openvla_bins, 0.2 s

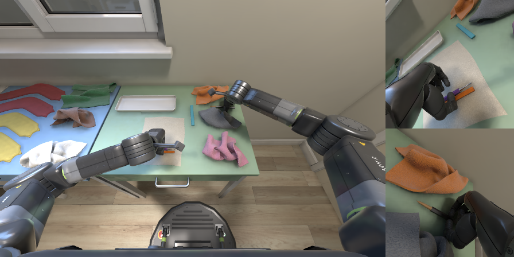R 174 -110 732, 0 58 82, 16 -81 57, 1, tips 17 35 106, 19 56 108, 7 45 64, -10 42 58, -22 41 52. L -126 78 571, 0 57 82, 3 82 -57, 5, tips 18 -32 106, 18 -62 108, 6 -43 74, -10 -40 66, -22 -39 59. Base. Head 0 48. Camera 1291, 0 -58 -82

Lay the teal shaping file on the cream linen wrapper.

128 128 128 128 128 128 0 128 128 128 128 128 128 128 128 128 128 128 128 128 128 128 133 116 125 128 139 144 18 128 129 128 128 128 128 128 128 128 128 128 128 128 128 128 128 128 128 128 128
